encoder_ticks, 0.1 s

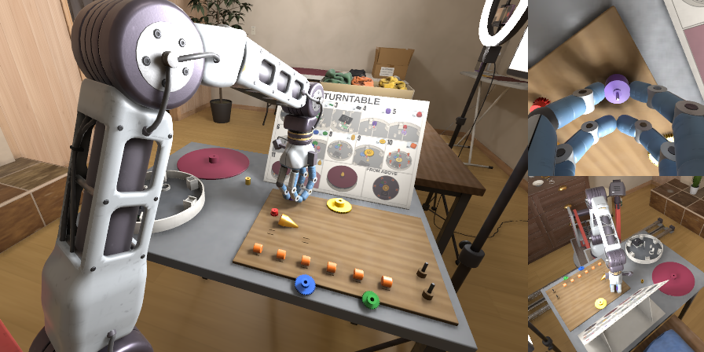R joints 5 15 96 -4 69 11, 802 -64 792, -1 -6 -100, 97 -26 0, 20, tips 18 -16 147, 18 20 147, -18 7 144, -18 -7 144. Torso joints 62. Base. Camera 246 -306 1168, 75 47 -48, 55 -83 5
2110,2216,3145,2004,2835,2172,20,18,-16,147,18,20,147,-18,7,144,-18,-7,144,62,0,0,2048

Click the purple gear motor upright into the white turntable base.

2089,2192,3141,2005,2863,2174,5,18,-7,144,18,6,142,-18,4,143,-18,-4,143,62,0,0,2048
